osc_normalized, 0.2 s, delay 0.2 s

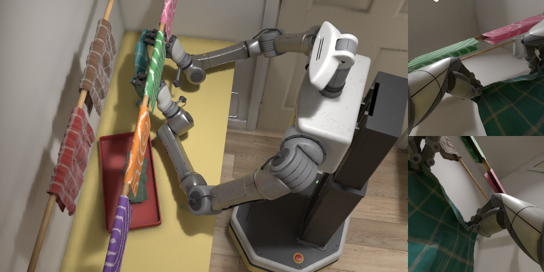R 726 -191 1010, 98 -7 19, -18 7 98, 0, tips 17 43 135, 27 52 135, 8 55 136, -11 51 132. L 689 -17 1013, 97 -14 19, 20 2 -98, 0, tips 17 -43 135, 25 -54 136, 8 -52 136, -11 -52 131. Base. Camera 136 853 2441, 16 -45 -88, -94 -33 0

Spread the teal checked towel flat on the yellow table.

[-0.152, 0.007, -0.032, 0.023, 0.085, 0.013, 1.00, 0.000, 0.000, 0.000, 0.000, 0.000, 0.000, 0.000, 0.000, 0.000, 0.000, 0.000, 0.000, -0.149, 0.013, -0.036, -0.003, 0.084, -0.010, 1.00, 0.000, 0.000, 0.000, 0.000, 0.000, 0.000, 0.000, 0.000, 0.000, 0.000, 0.000, 0.000, 0.000, 0.000, 0.000]
